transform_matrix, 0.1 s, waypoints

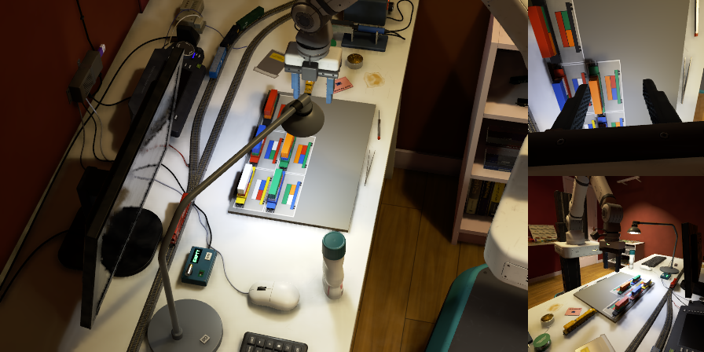R 611 -51 137, 0 0 -100, -98 -21 0, 60. Base. Camera 68 1209 1421, 31 -59 -75, -90 -43 -4
matrix: 0.206 -0.979 0.003 0.611 -0.979 -0.206 0.000 -0.051 0.001 -0.003 -1.000 0.137; gripper: 0.060
base: 0.000 0.000 0.000

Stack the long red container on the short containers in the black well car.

matrix: 0.208 -0.978 0.002 0.528 -0.978 -0.208 0.009 -0.026 -0.009 -0.004 -1.000 0.175
base: -0.001 0.000 0.000
